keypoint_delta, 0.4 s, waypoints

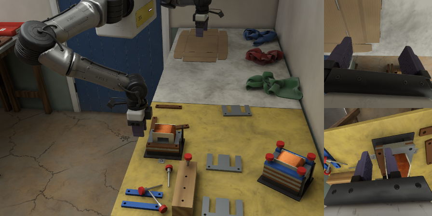R -108 684 931, 0 100 0, 16 0 99, 28. L 192 614 1728, 0 100 0, -33 0 -94, 94. Base. Camera 793, -2 54 84, 100 4 0

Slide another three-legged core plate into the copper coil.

R500482500 L500500500 B500500500
